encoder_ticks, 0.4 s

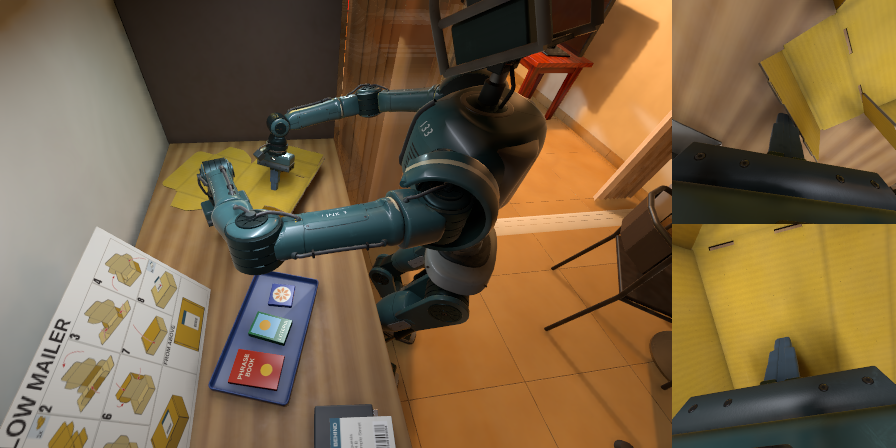R joints 70 14 -82 60 83 -72 -52, 555 -29 17, -1 27 -96, 100 9 1, 0. L joints 87 39 -103 81 90 -75 4, 527 232 62, 0 0 -100, -61 -79 0, 0. Torso joints 408. Base. Camera 84 662 743, 22 -63 -74, -92 -39 6
2840,2206,1119,2726,2997,1225,1453,0,3039,2496,876,2972,3073,1190,2096,0,408,0,0,2048

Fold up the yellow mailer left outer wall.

2828,2198,1114,2707,2997,1231,1441,0,3031,2482,871,2961,3073,1204,1608,0,405,0,0,2048
